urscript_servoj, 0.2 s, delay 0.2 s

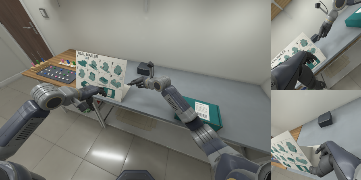R joints 21 48 -52 83 42 -55 91, 623 31 953, 14 91 -40, 87 -31 -39, 30, tips 15 16 125, 15 78 126, 6 43 74, -10 40 66, -21 39 60. L joints 73 63 -73 123 63 -71 14, 451 198 969, 16 -8 -98, -88 45 -18, 78, tips 15 0 124, 21 -93 126, 4 -93 126, -13 -94 121, -28 -95 107. Torso joints 532. Base. Camera 115 1 1395, 71 0 -71, 1 -100 0
servoj([0.3623, 0.8380, -0.9114, 1.4542, 0.7409, -0.9676, 1.5956]) # right
rq_move(177) # right
set_thumb([0.015, 0.016, 0.125]) # right
set_index([0.015, 0.078, 0.126]) # right
set_middle([0.006, 0.043, 0.074]) # right
set_ring([-0.010, 0.040, 0.066]) # right
set_little([-0.021, 0.039, 0.060]) # right
servoj([1.2717, 1.1037, -1.2827, 2.1436, 1.0914, -1.2456, 0.2439]) # left
rq_move(47) # left
set_thumb([0.015, 0.000, 0.124]) # left
set_index([0.021, -0.093, 0.126]) # left
set_middle([0.004, -0.093, 0.126]) # left
set_ring([-0.013, -0.094, 0.121]) # left
set_little([-0.028, -0.095, 0.107]) # left
set_torso([0.532])
set_base([0.000, 0.000, 0.0000])

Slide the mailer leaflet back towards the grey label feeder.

servoj([0.2928, 0.8911, -0.8673, 1.3459, 0.8249, -0.9949, 1.6341]) # right
set_index([0.015, 0.077, 0.126]) # right
set_ring([-0.010, 0.040, 0.067]) # right
servoj([1.2725, 1.1036, -1.2826, 2.1448, 1.0918, -1.2458, 0.2440]) # left
rq_move(46) # left
set_thumb([0.015, -0.001, 0.124]) # left
set_index([0.021, -0.094, 0.126]) # left
set_ring([-0.013, -0.093, 0.122]) # left
set_little([-0.027, -0.094, 0.107]) # left
set_base([0.000, 0.000, -0.0007])
